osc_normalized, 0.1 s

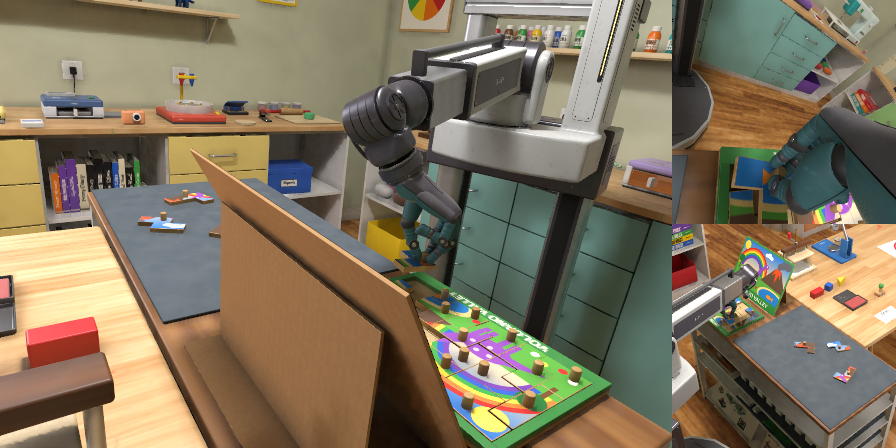R 561 107 77, 1 -3 -100, -61 79 -3, 5, tips 15 38 122, 24 57 122, 6 57 123, -8 29 72, -17 31 64. Base. Camera 1194 398 360, -76 -56 -34, -62 78 9

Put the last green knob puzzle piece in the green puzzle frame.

[-0.009, 0.023, -0.029, -0.001, -0.002, 0.070, 1.00, 0.000, 0.000, 0.000, 0.000, 0.000, 0.000, 0.000, 0.000, 0.000, 0.000, 0.000, 0.000, 0.000, 0.000, 0.000, 0.000, 0.000, 0.000]
